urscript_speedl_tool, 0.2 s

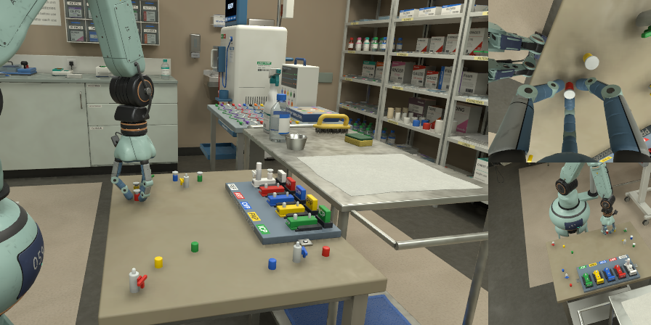R -247 356 919, 1 100 1, 96 -1 27, 22, tips 0 -18 147, 17 10 147, -17 10 146. Base. Camera 374, 1 28 96, 100 -4 0

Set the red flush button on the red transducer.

speedl(in_tool([0.000, 0.000, 0.000, 0.00, 0.00, 0.00]), a=5)
rq_move(230)
set_thumb([0.000, 0.009, 0.003])
set_index([-0.007, -0.004, 0.001])
set_middle([0.007, -0.006, 0.001])
set_base([0.000, 0.000, 0.00])
